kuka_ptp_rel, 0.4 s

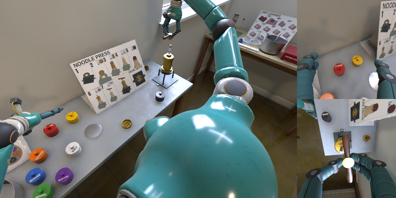R joints 100 80 -62 59 93 -112 3, 502 -499 329, 4 0 -100, 100 1 4, 15, tips 0 -15 144, 12 16 146, -12 18 146. L joints 38 63 -12 117 -118 63 -73, 553 246 197, 71 -38 -60, -47 -88 0, 126, tips 0 75 145, 12 -74 147, -12 -74 147. Torso joints 476. Base. Camera -2 208 691, 46 -51 -73, -71 -71 5

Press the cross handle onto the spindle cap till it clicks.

R: PTP_REL {A1 0.16, A2 -0.55, A3 -0.25, A4 -0.86, A5 -0.43, A6 -0.21, A7 -0.52}
R: GRIP(0.4)
R: SET_thumb({thumb_x 0.0, thumb_y -0.6, thumb_z 1.5})
L: PTP_REL {A1 0.04, A2 -0.04, A3 -0.05, A4 -0.08, A5 0.00, A6 -0.01, A7 -0.04}
